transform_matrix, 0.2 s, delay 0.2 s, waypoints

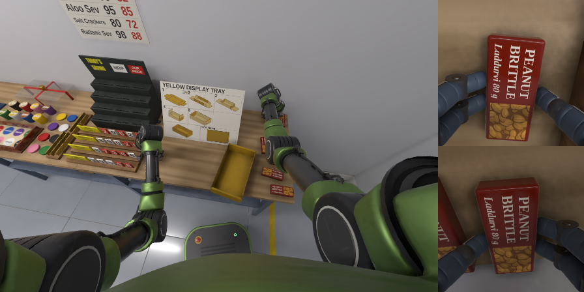R 735 -405 20, 25 -8 -96, 32 95 1, 41, tips 0 -29 145, 12 30 146, -12 29 147. L 542 283 18, 0 0 -100, 33 94 0, 41, tips 0 29 146, 12 -29 147, -12 -29 147. Base. Camera 102 -8 769, 52 -6 -85, -12 -99 0
right matrix: -0.913 0.320 0.254 0.735 0.311 0.947 -0.079 -0.405 -0.266 0.007 -0.964 0.020; gripper: 0.041; thumb: 0.000 -0.029 0.145; index: 0.012 0.030 0.146; middle: -0.012 0.029 0.147
left matrix: -0.945 0.327 0.001 0.542 0.327 0.945 0.000 0.283 -0.001 0.000 -1.000 0.018; gripper: 0.041; thumb: 0.000 0.029 0.146; index: 0.012 -0.029 0.147; middle: -0.012 -0.029 0.147
base: 0.000 0.000 0.000

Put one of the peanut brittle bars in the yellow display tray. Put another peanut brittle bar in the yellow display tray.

right matrix: -0.911 0.328 0.251 0.735 0.318 0.945 -0.084 -0.405 -0.265 0.003 -0.964 0.060; gripper: 0.026; thumb: 0.000 -0.016 0.141; index: 0.012 0.019 0.145; middle: -0.012 0.018 0.144
left matrix: -0.945 0.327 0.001 0.542 0.327 0.945 0.000 0.283 -0.001 0.000 -1.000 0.058; gripper: 0.026; thumb: 0.000 0.015 0.142; index: 0.012 -0.018 0.144; middle: -0.012 -0.018 0.144
base: 0.000 -0.001 0.000
